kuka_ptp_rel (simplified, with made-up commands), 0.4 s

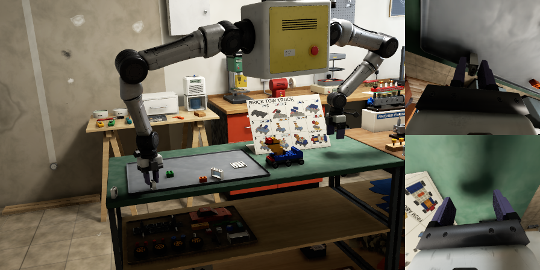R joints 18 82 -91 125 24 -46 -6, 140 -400 923, 0 0 -100, -98 18 0, 76. L joints 23 82 -94 98 52 -24 47, 175 542 867, 0 0 -100, 12 -99 0, 27. Torso joints 565. Camera -1247 892 1436, 89 -37 -26, -40 -92 -6

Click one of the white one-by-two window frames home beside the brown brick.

L: PTP_REL {A1 -0.07, A2 -0.23, A3 -0.02, A4 -0.33, A5 0.05, A6 0.13, A7 -0.06}
L: GRIP(0.0)
